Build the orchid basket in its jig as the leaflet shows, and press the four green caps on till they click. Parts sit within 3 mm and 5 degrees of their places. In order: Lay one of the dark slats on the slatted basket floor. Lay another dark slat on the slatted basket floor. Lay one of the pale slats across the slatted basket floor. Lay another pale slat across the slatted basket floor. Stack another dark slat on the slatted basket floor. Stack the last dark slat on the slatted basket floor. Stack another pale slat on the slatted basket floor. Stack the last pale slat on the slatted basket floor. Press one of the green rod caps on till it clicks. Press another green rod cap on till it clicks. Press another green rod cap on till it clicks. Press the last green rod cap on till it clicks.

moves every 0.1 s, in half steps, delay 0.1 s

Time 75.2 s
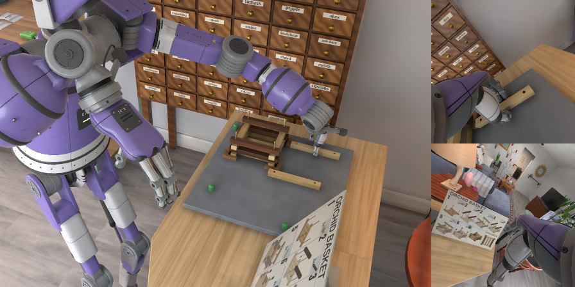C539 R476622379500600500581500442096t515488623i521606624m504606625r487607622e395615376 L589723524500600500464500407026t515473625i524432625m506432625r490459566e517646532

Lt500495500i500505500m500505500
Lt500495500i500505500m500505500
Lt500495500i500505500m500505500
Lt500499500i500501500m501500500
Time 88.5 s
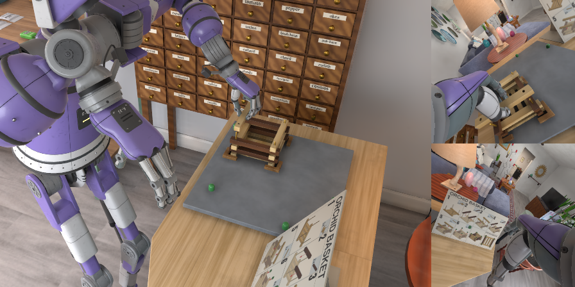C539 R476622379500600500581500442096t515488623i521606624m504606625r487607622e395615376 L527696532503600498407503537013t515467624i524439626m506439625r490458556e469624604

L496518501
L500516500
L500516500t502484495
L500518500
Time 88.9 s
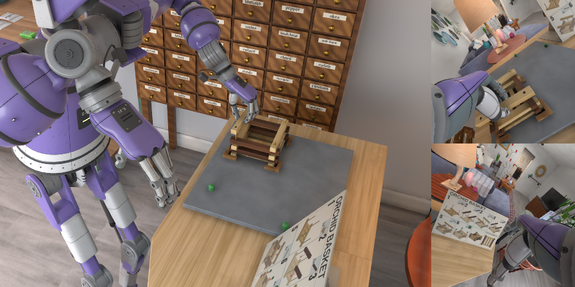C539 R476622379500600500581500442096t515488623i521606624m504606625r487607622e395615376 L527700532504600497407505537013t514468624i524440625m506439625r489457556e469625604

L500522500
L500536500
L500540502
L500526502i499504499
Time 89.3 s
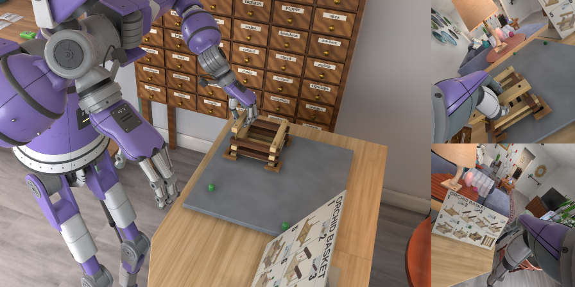C539 R476622379500600500581500442096t515488623i521606624m504606625r487607622e395615376 L527705532504600497407505537000t515457622i523445623m506444623r489457556e471625604

Lm500502500
Li500502500
L500500500t501496499
Lt501495499i500503499m500502499
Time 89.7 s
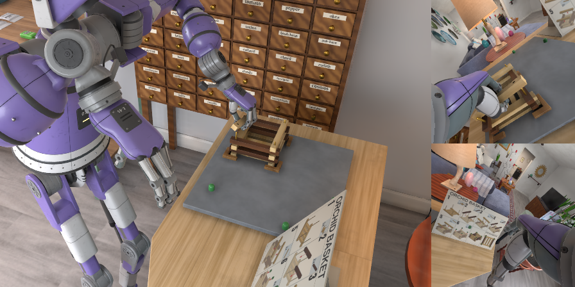C539 R476622379500600500581500442096t515488623i521606624m504606625r487607622e395615376 L526707532504600497407505537000t516455621i523445624m506446623r489457556e472626603

Li499503499m500503499
hold
Lt501494498i499504499
Lm500503499
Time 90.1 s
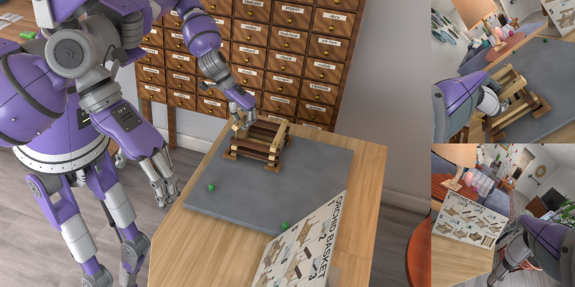C539 R476622379500600500581500442096t515488623i521606624m504606625r487607622e395615376 L527707532504600497407505537000t516455622i523445624m506447623r489457556e472626603

hold
L504500499
L507498496m500503499
L513498495
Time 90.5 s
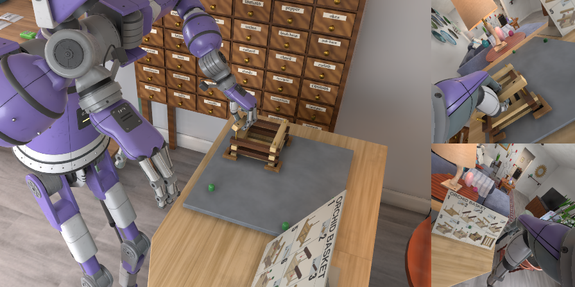C539 R476622379500600500581500442096t515488623i521606624m504606625r487607622e395615376 L527707532504600497407505537000t516455622i523445624m506447623r489457556e473626603

L517498494
L519500492t501493498i499505499
L521502491
L521506491t501493497
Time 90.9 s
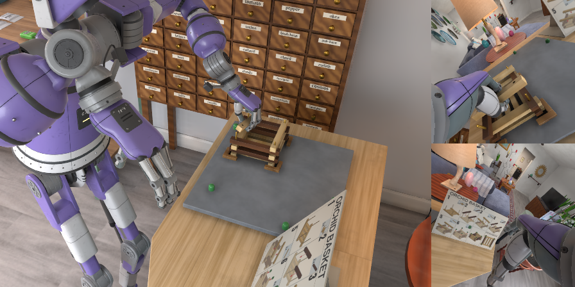C539 R476622379500600500581500442096t515488623i521606624m504606625r487607622e395615376 L531707530504600497407505537000t516455622i523446625m506447624r489457556e476626601

L517510492t501492497m500504499
L511514495
L506514499
L504514499t501491497i499506498
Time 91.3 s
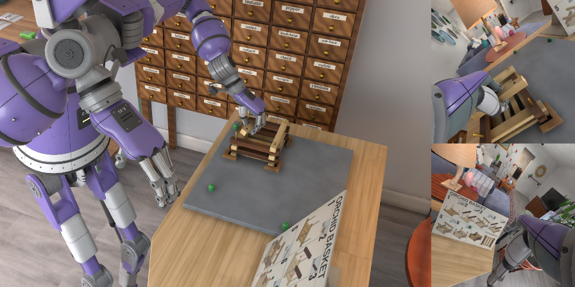C539 R476622379500600500581500442096t515488623i521606624m504606625r487607622e395615376 L534709529504600497407505537000t516455622i523446625m506448624r489457556e479627600

L502514500
L500512500m499504498
L500508500
L500504500
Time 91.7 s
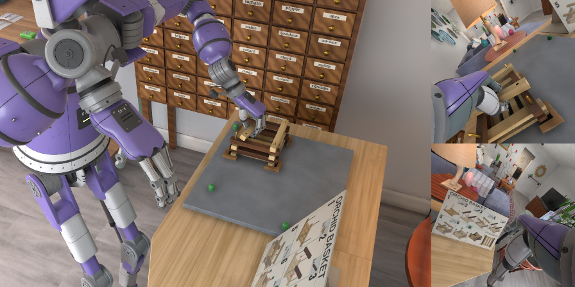C539 R476622379500600500581500442096t515488623i521606624m504606625r487607622e395615376 L534712529504600497407505537000t516455622i523446625m506448624r489457556e481628598

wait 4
Lt500495498i500503499m500502499
L500502500t500499500i500501500m500501500
Lt500501500i500499500m500499500
Lt500502500i500498500m500498500
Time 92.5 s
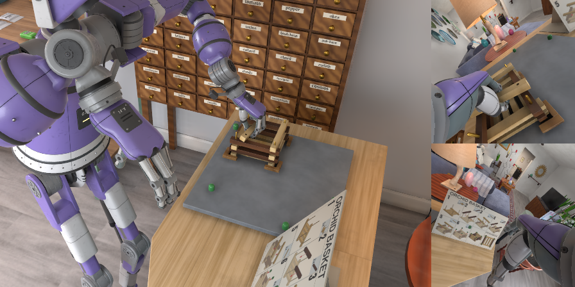C539 R476622379500600500581500442096t515488623i521606624m504606625r487607622e395615376 L534712529504600497407505537000t515456623i523445625m505448624r489457556e481628598

Lt500502500i500498500m500497500
Lt500503500i500497500m500497500
Lt500510501i500492500m500491501r500501503
Lt500516501i500487500m500486501r501503506
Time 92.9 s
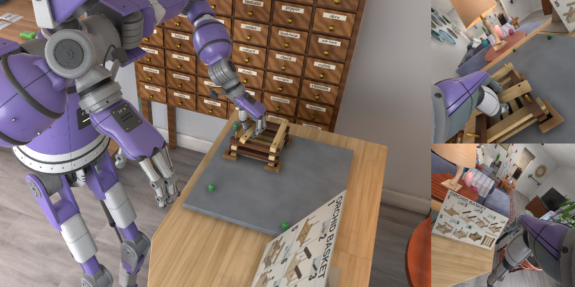C539 R476622379500600500581500442096t515488623i521606624m504606625r487607622e395615376 L534712529504600497407505537000t515459623i523442625m505445624r489457556e481628598

Lt500515501i500490500m501487501r501503507
Li500494500r501502506
Lt500507501r500500504
Lt499507501m500499500r500500503
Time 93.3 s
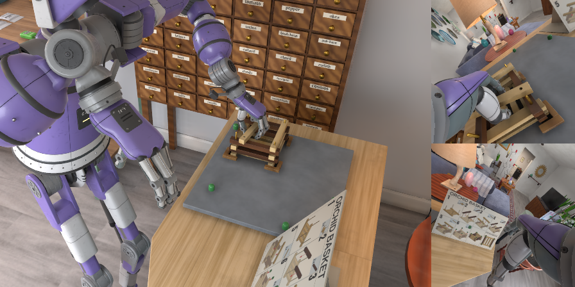C539 R476622379500600500581500442096t515488623i521606624m504606625r487607622e395615376 L534712529504600497407505537025t515471623i523431625m506431625r490460563e481628598

Lt499507501
Lt499507501
Lt499507501
L500504500
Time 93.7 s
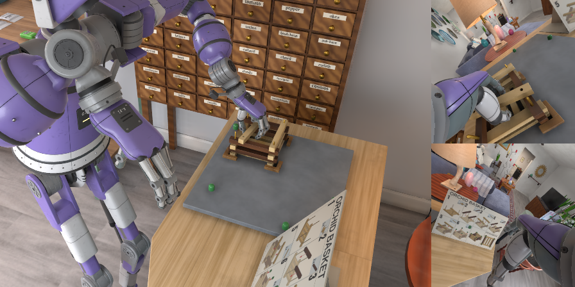C539 R476622379500600500581500442096t515488623i521606624m504606625r487607622e395615376 L534712529504600497407505537028t515474624i523431625m506431625r490460566e481628598

Lt500507501
hold
L500502500
L502502500
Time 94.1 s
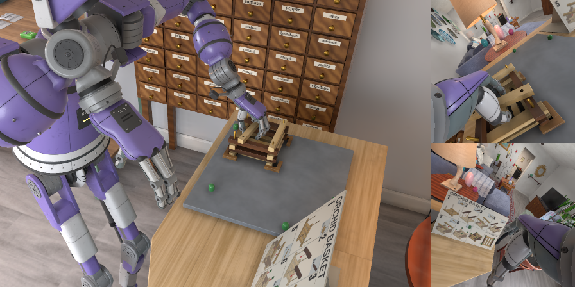C539 R476622379500600500581500442096t515488623i521606624m504606625r487607622e395615376 L535712529504600497407505537030t515476624i523431625m506431625r490460566e481628598

hold
L502500500
L502496500
L502494500t500502500
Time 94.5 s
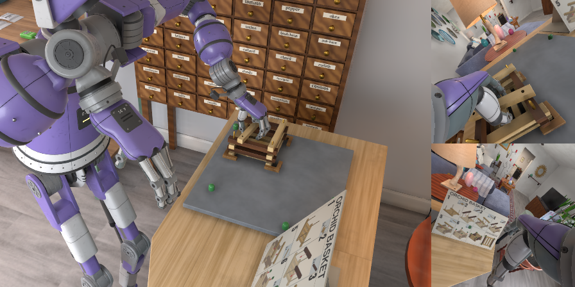C539 R476622379500600500581500442096t515488623i521606624m504606625r487607622e395615376 L535712529504600497407505537034t515480625i523431625m506431625r490460566e482628598

L502492500t500501500
L500492500t500498500
L500494500t500496500
hold
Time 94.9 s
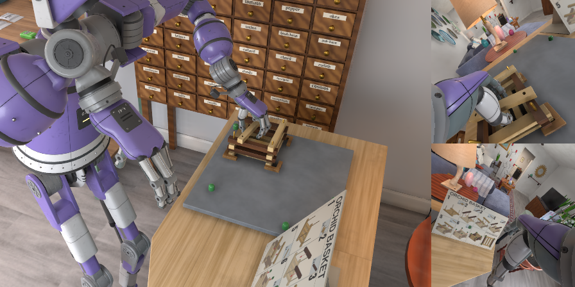C539 R476622379500600500581500442096t515488623i521606624m504606625r487607622e395615376 L535711529504600497407505537034t515480625i523431625m506431625r490460566e481628598

L500498500
hold
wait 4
L498498500500504500500
L497496503500508502500
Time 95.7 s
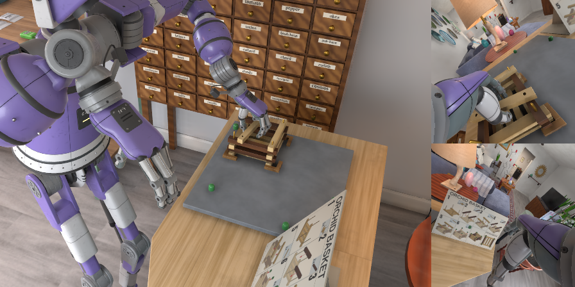C539 R476622379500600500581500442096t515488623i521606624m504606625r487607622e395615376 L535710529504600497407505538031t515477625i523431625m506431625r490460566e481627599

L497494503503512503500
L497490503503516503500
L496488501503516503500
L498486500503514503500
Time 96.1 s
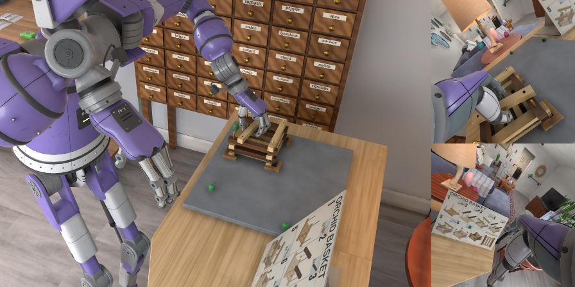C539 R476622379500600500581500442096t515488623i521606624m504606625r487607622e395615376 L534709529502600498411503545031t515477625i523431625m506431625r490460566e479626599

L500488500503510503500
L500492500
hold
hold
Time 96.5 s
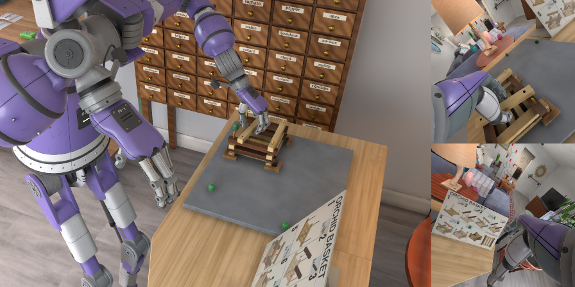C539 R476622379500600500581500442096t515488623i521606624m504606625r487607622e395615376 L534707529500600500414500552031t515477625i523431625m506431625r490460566e478625600

hold
Lt500494499i500504500m500505500
hold
Lt500494500i500504500m500505500
Lt500496500i500504500m500505500
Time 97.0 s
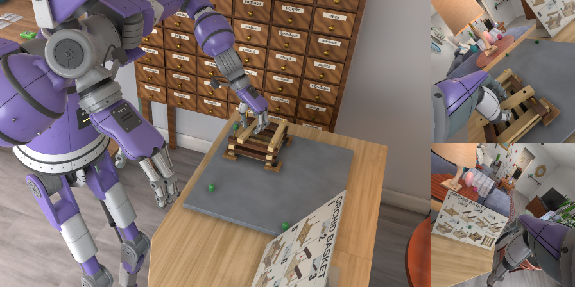C539 R476622379500600500581500442096t515488623i521606624m504606625r487607622e395615376 L534707529500600500414500552022t515472624i523434625m506435625r490460566e478625600

Lt500497500i500504500m500505500
Lt500496500i500504500m500505500
Lt500496500i500504500m500503500
Lt500501500i500504500m500500499
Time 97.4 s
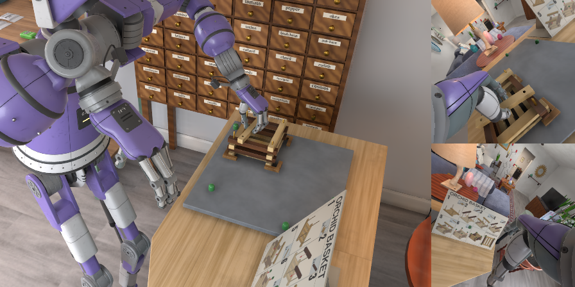C539 R476622379500600500581500442096t515488623i521606624m504606625r487607622e395615376 L534706529500600500414500552015t515469625i523438625m506439626r490460566e478625600

Lt500498499i500501500m500502499
Lt500492498i500502499m500505498r500500499
Lt501485496i499504498m500507498r500500497
Lt502482495i499506498m500508497
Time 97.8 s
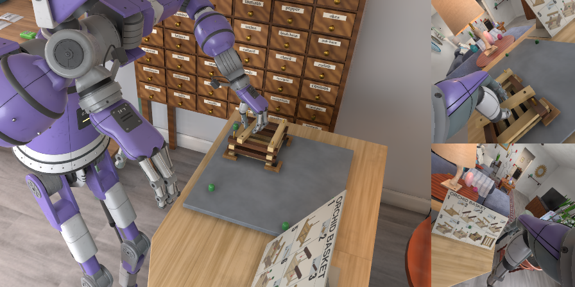C539 R476622379500600500581500442096t515488623i521606624m504606625r487607622e395615376 L534707529500600500414500552014t515469624i524439625m506440625r490460565e478625600

L500490500t501484495r500500497e493506504
L500472500i499507498r500500497
L493456504500494500500
L479448509500484500500m499509496r500500497
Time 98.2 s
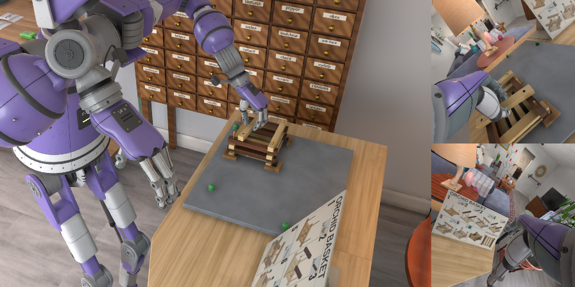C539 R476622379500600500581500442096t515488623i521606624m504606625r487607622e395615376 L534701529500600500413500550013t515468624i524439625m507440626r490460561e475625601

L472454510500478500500
L472472510500478500500r500499497
L481490506500484500500
L492498502500492500500
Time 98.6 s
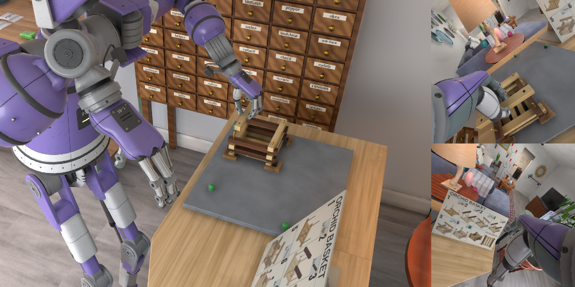C539 R476622379500600500581500442096t515488623i521606624m504606625r487607622e395615376 L528695531500600500407500537013t515468624i524439625m507440625r490459558e470625604

Lr500499499
hold
hold
Lr500499499
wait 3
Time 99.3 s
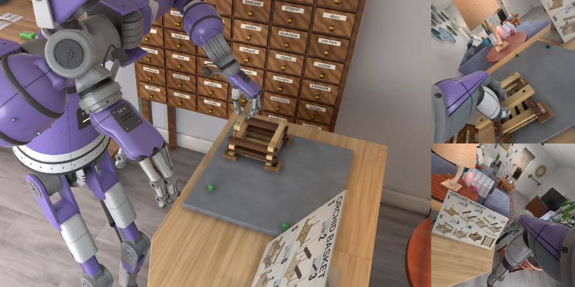C539 R476622379500600500581500442096t515488623i521606624m504606625r487607622e395615376 L528695531500600500407500536013t515468624i524439625m507440625r490457556e470625604

hold
L493502504500502498500
L487506507499506496500
L487508507499506496500
L491510504501502496500
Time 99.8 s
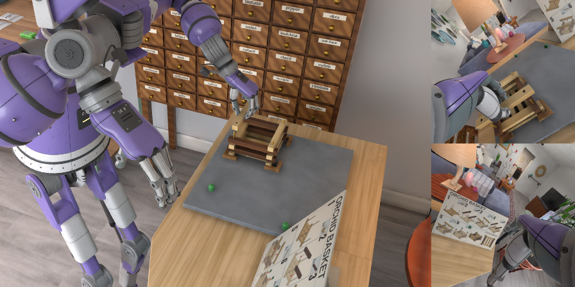C539 R476622379500600500581500442096t515488623i521606624m504606625r487607622e395615376 L526696532502600499408502538013t515468624i524439625m507440625r490457556e467624605

L494512501
L498514500500500500500
L500514500
L500512500
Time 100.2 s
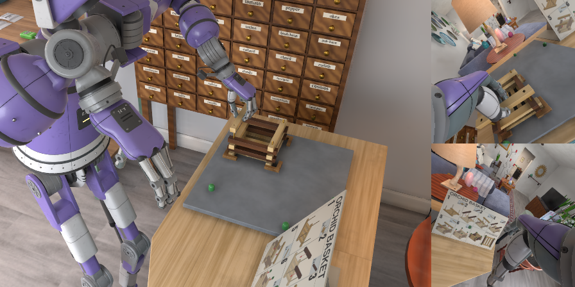C539 R476622379500600500581500442096t515488623i521606624m504606625r487607622e395615376 L525698533503600500408503539013t515468624i524439625m507440625r490457556e467624605

L500512500
L500512500
L500510500
L500508502
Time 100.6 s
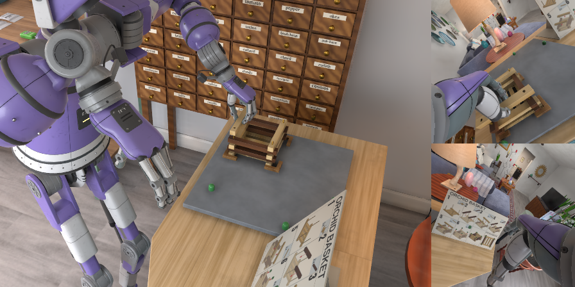C539 R476622379500600500581500442096t515488623i521606624m504606625r487607622e395615376 L525701533503600500408503539013t515468624i524439625m507440625r490457556e468625604

hold
L500502500
hold
hold
hold
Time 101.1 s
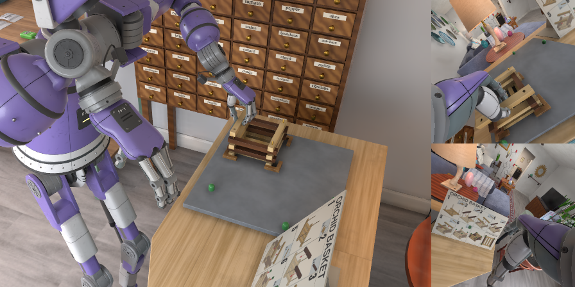C539 R476622379500600500581500442096t515488623i521606624m504606625r487607622e395615376 L525702533503600500408503539013t515468624i524439625m507440625r490457556e469625604

L500506500
L500512500
L500516500
L502518500
L502516500
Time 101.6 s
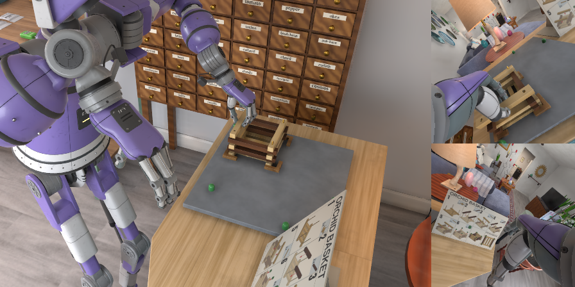C539 R476622379500600500581500442096t515488623i521606624m504606625r487607622e395615376 L525704533503600500408503539013t515468624i524439625m507440625r490457556e470626604

L504512499
L504508499
L505504497
L505502497500498500500
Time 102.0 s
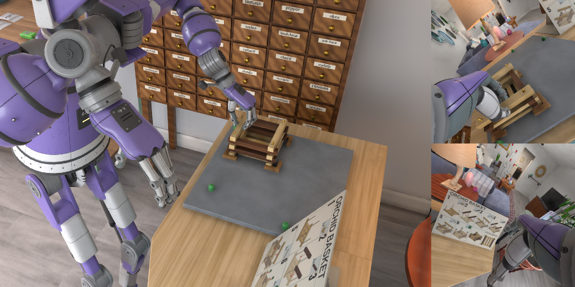C539 R476622379500600500581500442096t515488623i521606624m504606625r487607622e395615376 L526707533503600500408503539013t515468624i523440625m507440625r490457556e472626603

L506500499
hold
L502502500
L502502500
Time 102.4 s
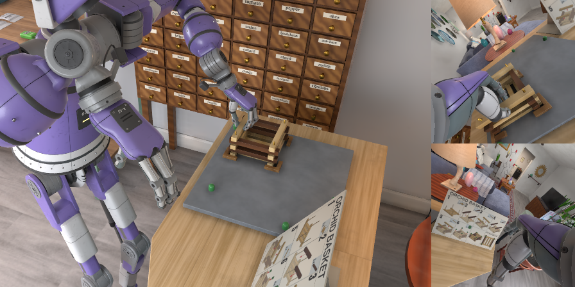C539 R476622379500600500581500442096t515488623i521606624m504606625r487607622e395615376 L527707532503600500407503538013t515468624i523440625m507440625r490457556e473626603

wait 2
Lt501492498i500503499m499504498
L500500500t500499500i500499500m500500501
Lt500501500m500499500
L500500500t500501500i500498500m500498500
L500498500t500502500i500498500m500498499
L500492500t500502500i500497500m500497500
L500480500t500506500i500494500m500493500r500501504e487504505
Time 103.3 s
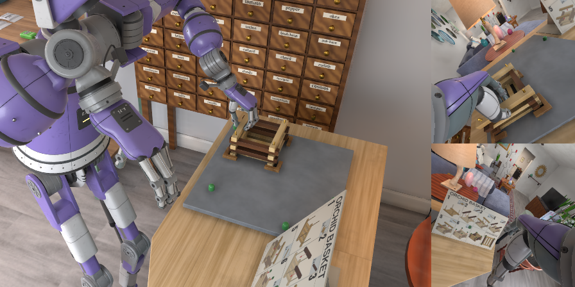C539 R476622379500600500581500442096t515488623i521606624m504606625r487607622e395615376 L527706532503600500407503538017t515471625i524438625m506438625r490457556e472626603

L499472496500502500500r500501505
L488474472500510500500t500503500i500496500r500501505
L476484446500520500500r500501505
L464498422500528502500r500501505
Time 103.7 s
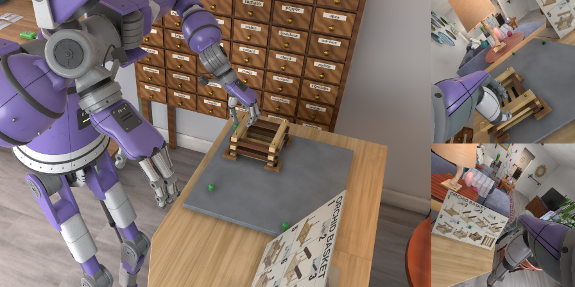C539 R476622379500600500581500442096t515488623i521606624m504606625r487607622e395615376 L525701528503600500410503543029t515476625i524432625m506431625r490459561e473626603

L459508409500532502500
L456518405500534502500
L456524403500536502500r500500501
L456528405500534502500
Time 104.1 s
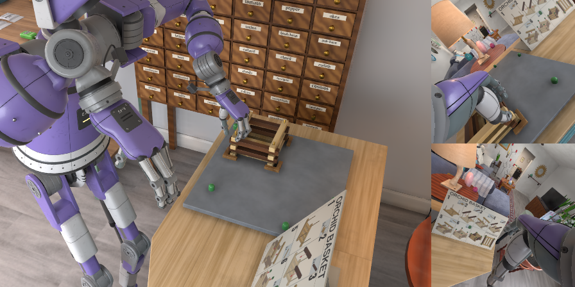C539 R476622379500600500581500442096t515488623i521606624m504606625r487607622e395615376 L517703511502600500420502561029t515476625i524432625m506431625r490459565e485628596

L456530405500534502500
L457528407500534502500e574520418
L460526411498534502500e565518414
L467520427498528500500e548514428
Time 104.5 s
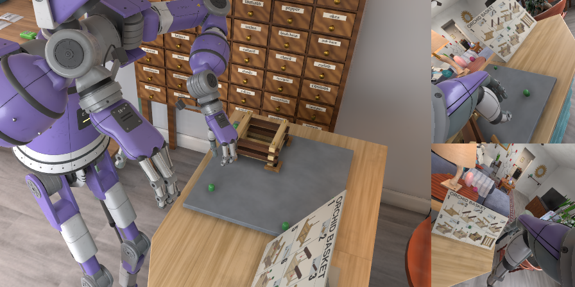C539 R476622379500600500581500442096t515488623i521606624m504606625r487607622e395615376 L507710488500600500441500581029t515476625i524432625m506431625r490459566e506634575

L477516450500518500500
L488508474500510500500
L496502493
hold
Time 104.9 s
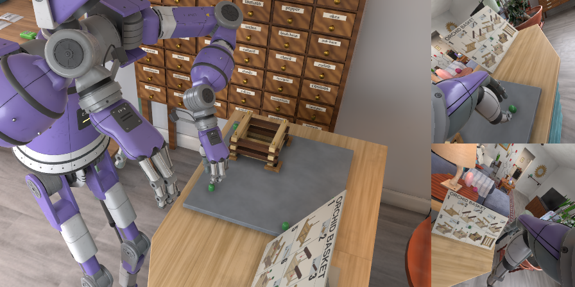C539 R476622379500600500581500442096t515488623i521606624m504606625r487607622e395615376 L503713479500600500452500587029t515476625i524432625m506431625r490459566e510635568

hold
hold
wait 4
L502520498
L503538497
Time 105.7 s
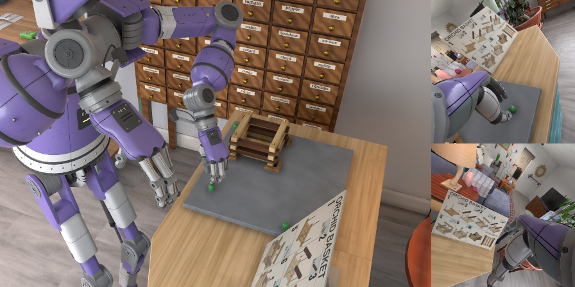C539 R476622379500600500581500442096t515488623i521606624m504606625r487607622e395615376 L503713479500600500451500587029t515476625i524432625m506431625r490459566e510636567

L502538498
L500530498
L500522500
L500516500
